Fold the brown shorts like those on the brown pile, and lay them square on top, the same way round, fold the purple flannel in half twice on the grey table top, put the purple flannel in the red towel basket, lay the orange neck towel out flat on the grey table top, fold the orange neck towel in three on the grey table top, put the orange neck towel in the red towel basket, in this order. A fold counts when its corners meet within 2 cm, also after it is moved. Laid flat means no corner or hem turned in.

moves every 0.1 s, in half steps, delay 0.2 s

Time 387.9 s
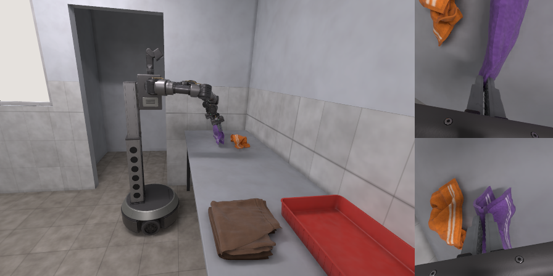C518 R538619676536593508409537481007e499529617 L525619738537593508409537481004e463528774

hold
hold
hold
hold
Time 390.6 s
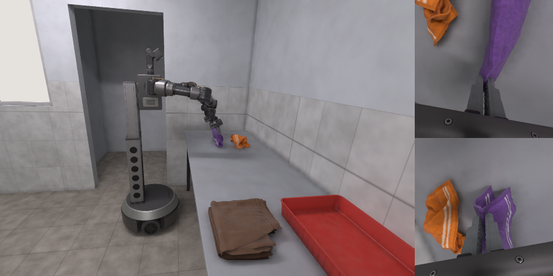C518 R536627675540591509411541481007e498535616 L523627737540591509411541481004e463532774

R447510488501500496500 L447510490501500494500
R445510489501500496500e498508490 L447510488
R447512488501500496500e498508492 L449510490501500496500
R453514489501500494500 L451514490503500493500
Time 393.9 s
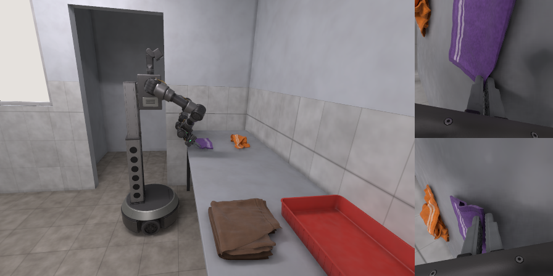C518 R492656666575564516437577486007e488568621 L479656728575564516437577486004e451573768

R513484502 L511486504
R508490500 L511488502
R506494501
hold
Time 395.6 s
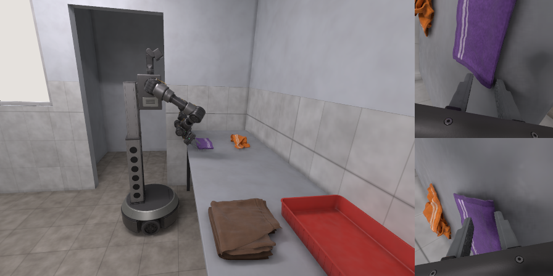C518 R488652666575564516437576487034e486571614 L475652727575565516437576486034e443581776

R508448500499498504500 L509448502499500504500
R511462502498498511509 L510462500496500511509
R509482504495498517500 L510480498495498515500
R506494507496498521500 L507492496496498519500
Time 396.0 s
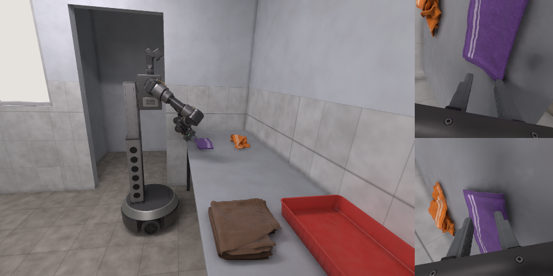C518 R488643666573566516435575486034e483574602 L475643728573566516435575486034e431588785

R506498507497496523514 L506498499494498522506
R505494515498496519500 L505498497494500520500e416564466
R507496507497496517500 L506498499495500517500
R510494510497498515500 L508496498497500515500e435552440
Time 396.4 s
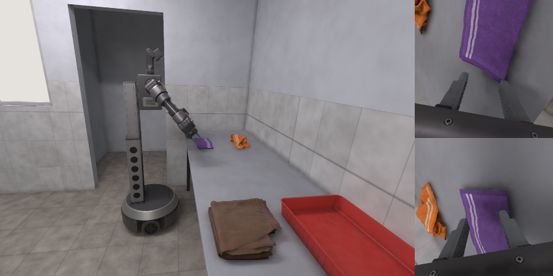C518 R490642667563576514426564483049e469586587 L477642728563577514426564482049e416600784

R513498502495498515506e348600553 L508498500497498515505e438550425
R515498503494498520500e350590604 L512498500496498519500e443548391
R518502500493500526506e370570643 L515500501493496526506
R521504504492500532500 L516502501492496530500
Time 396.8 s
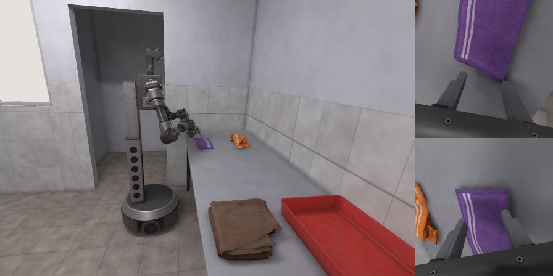C518 R492642667554583513419555479055e437608590 L478642727554584513419555480054e401611772

R522504508490498533500 L518502498492496532500
R519502513493496526500 L516502497495498526500e525492409
R510500510497498515500 L511500496497500515500e515496474
L504496497501500504500e501502526
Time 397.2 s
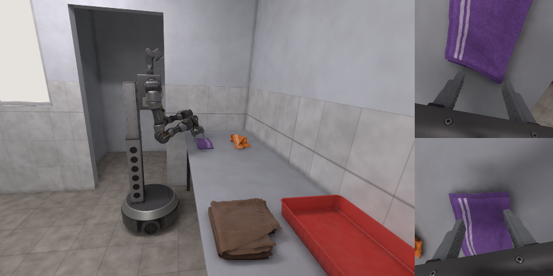C518 R496642667535593508410536476061e417618619 L481642728535593508410536475060e396617743

L500496498e496504542
Le497502544
Le498500541
R502500502 Le500500539
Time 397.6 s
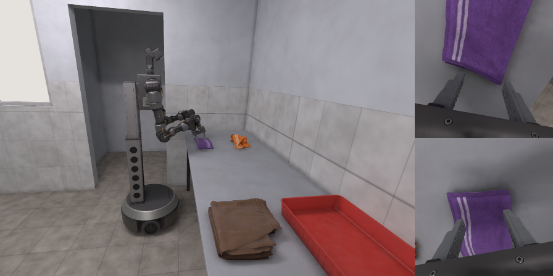C518 R496642668531595508409532475061e418618626 L482642727531595508409532475060e397616742

Le501498536
R507500503497500507505 L504500499497498507506
R518500509496498519500 L514500499496498519500e532490469
R529502512493498528500 L522500496493498528500
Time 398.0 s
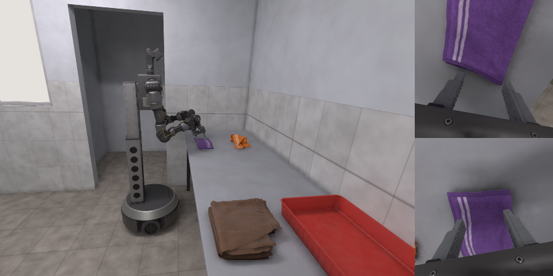C518 R497642668531595508409532475061e419618626 L482642727531595508409532475060e397616750

R531502514494496530500 L526502497492498530500
R527500511493498524506 L520502496493498526506
R516498507495498517500 L514498497495498517500
R507498505
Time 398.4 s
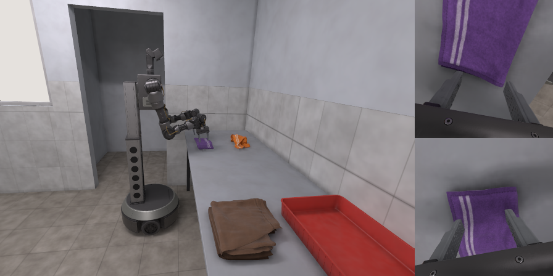C518 R502643671514599504405515473071e427615637 L486643727514599503405514473072e405614742

R500498502499500504500
L500500500500500502500
hold
hold
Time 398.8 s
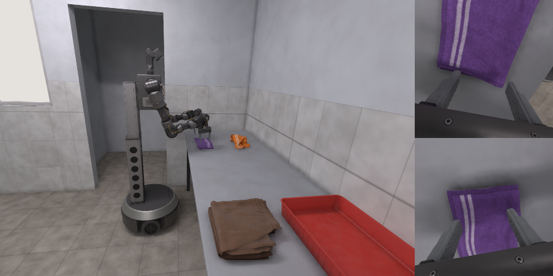C518 R503642671508600503404509472072e432612641 L487642726509600502404509472072e410612739

L500502500
R500502500
Re499490494 Le496492509
Re496482491 Le494482511
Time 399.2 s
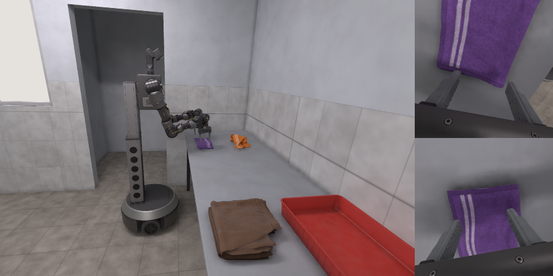C518 R503642671508600503404508472072e432612641 L487642726508600502404508472072e410611738

Re496472489 Le492472510
R500502498e495468487 L500502500e491468506
Re495464485 Le491464504
Re496462482 Le491460506
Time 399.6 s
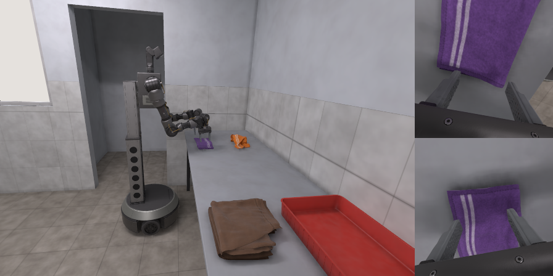C518 R504643672508600502404508472072e432609640 L487642726508600502404508472072e410608740

Re496460482 Le491460506
Re497460484 Le491460506
Re499462486 Le493462506
R500498500e500466488 L500498500e495466503
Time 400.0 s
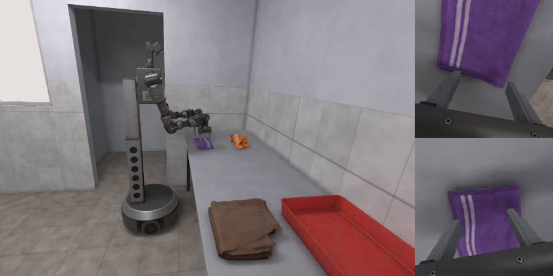C518 R504643671508600502404508472072e431602637 L487643727508600502404508472072e408601741

R500498500e500474492 Le496474503
R500498500e501482494 Le498482502
Re500490498
hold
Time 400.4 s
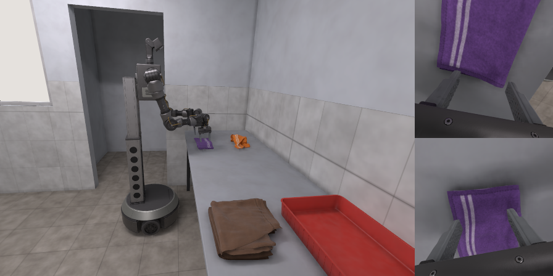C518 R504643671508600502404508472072e431595634 L487643727508600502404508472072e407594742

hold
hold
R502498502502500498500 L504498499501500496500
R507500503503500493500 L508500500503500493500
R515502505504500487500 L516500501504500487500
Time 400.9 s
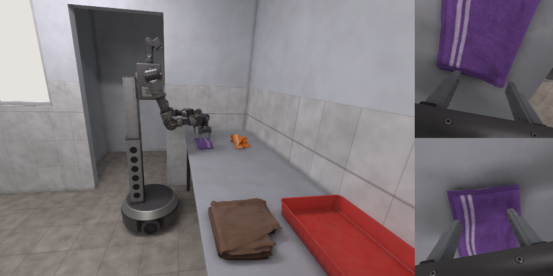C518 R504643671508600503404508472072e431594634 L487643727508600502404508472072e407593742

R524502507505500483500 L525502501505500483500
R532502508506500478500 L533502500505500476500
R535502509507500474500 L537504501507500474500
R536502509509498472500 L539504500509500472500
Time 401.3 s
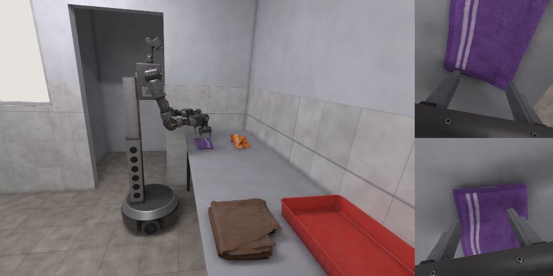C518 R506643672515599505405516472072e432595631 L490643727515599505405516472072e407593744

R537502511509498472500 L537502501509500472500
R533502510507500474500 L535502501507500474500
R528502509508500478500 L531502502506500478500
R520502506505500485500 L523500502503500485500
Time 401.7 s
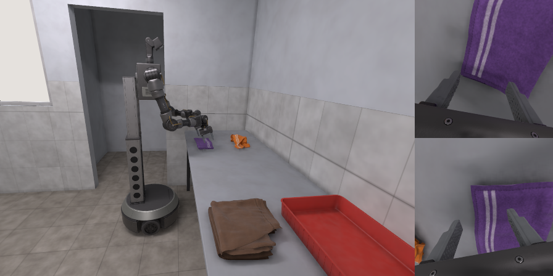C518 R513643674532594510410534473072e434595622 L498643727533594510410534474072e408593751

R513500504504500489500 L515498501502500489500
R507500503 L506500499501500494500
hold
hold
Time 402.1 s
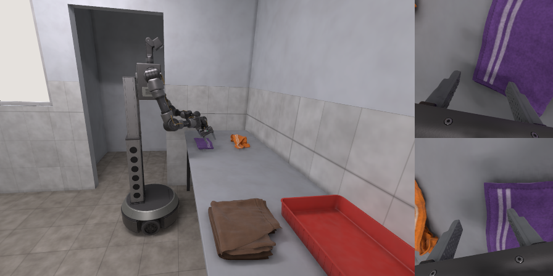C518 R518644676543589513414545475072e437594616 L502644727543589513414545475072e410591755

hold
hold
Le509494516
Le519488531
Le525482542
